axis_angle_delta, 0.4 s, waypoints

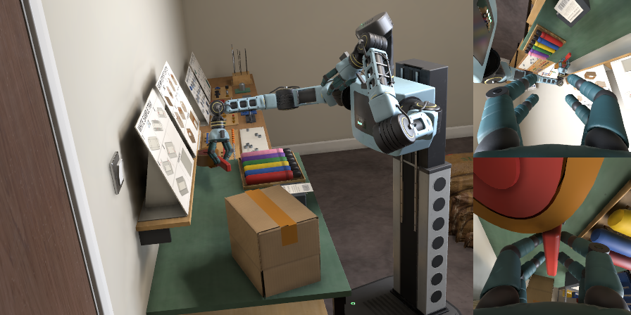R 542 -469 906, 17 38 -91, -98 -1 -19, 16, tips 18 -15 131, 19 17 130, -19 15 129, -19 -17 131. L 270 11 1273, 21 -71 -67, 96 28 0, 43, tips 19 30 131, 19 -29 131, -19 -30 131, -19 30 131. Base. Camera 1194 1560 1756, -31 -88 -37, -92 37 -11

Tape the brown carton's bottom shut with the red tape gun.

right position: 0.0 0.0 0.2; rotation: -0.98 -0.20 -0.02 0.7; gripper: 0.1; thumb: 0.0 2.0 -1.0; index: 0.1 -3.0 -1.6; middle: 0.1 -3.0 -1.7; ring: 0.1 3.3 -1.9
left position: 0.0 0.2 0.0; rotation: -1.00 -0.06 -0.05 0.1; gripper: 4.3; thumb: 0.0 0.0 0.0; index: 0.0 0.0 0.0; middle: 0.0 0.0 0.0; ring: 0.0 0.0 0.0
base: -0.5 -2.6 0.2
